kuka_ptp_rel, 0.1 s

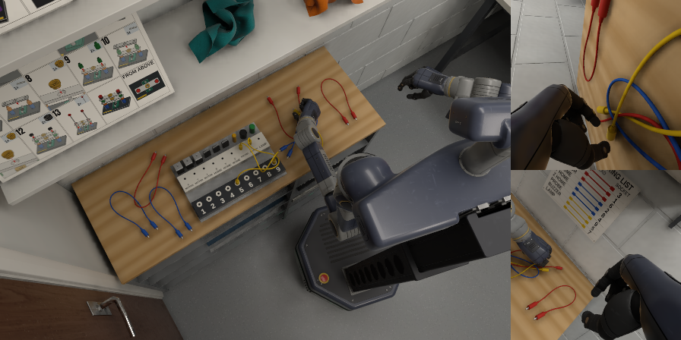R joints 82 85 -105 139 45 -33 38, 371 -122 276, 26 21 -94, 73 59 34, 12, tips 15 28 124, 15 66 126, 6 44 74, -10 40 66, -21 39 60. L joints 53 -5 -49 91 32 -41 -105, 515 159 33, 66 28 -70, -39 92 0, 12, tips 15 -28 125, 15 -66 125, 6 -43 74, -10 -40 66, -21 -39 60. Torso joints 639. Base. Camera -116 538 1444, 31 -10 -95, -30 -96 1

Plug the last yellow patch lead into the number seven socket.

R: GRIP(12.5)
L: PTP_REL {A1 -0.11, A2 0.20, A3 0.13, A4 -1.00, A5 0.92, A6 0.59, A7 -0.71}
L: GRIP(11.2)
